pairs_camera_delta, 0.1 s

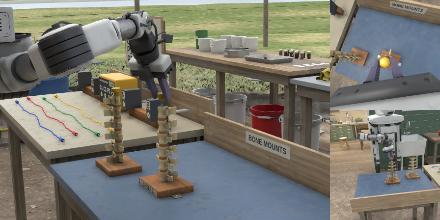R -12 -45 1506, 28 78 57, 84 9 -54, 28. Base. Camera 546, -3 -98 -21

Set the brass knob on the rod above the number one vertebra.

position x=+0 y=+3 z=+1 grip=-28 | base forward=+0 left=+0 turn_left=+0.0
